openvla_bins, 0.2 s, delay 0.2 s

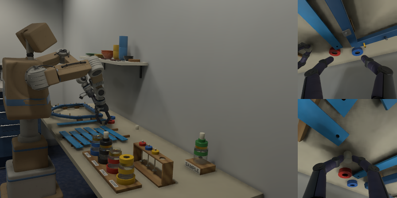R -302 158 1840, 4 89 45, -96 -9 26, 15, tips 0 -15 144, 0 16 145. L -354 57 1978, 48 85 23, -13 -19 97, 72, tips 0 44 146, 0 -44 147. Base. Camera 527, 4 -98 -18

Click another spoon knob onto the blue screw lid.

140 104 109 125 161 134 1 128 128 129 128 128 128 145 143 149 128 128 128 145 128 128 128 128 128 128 128 128 128
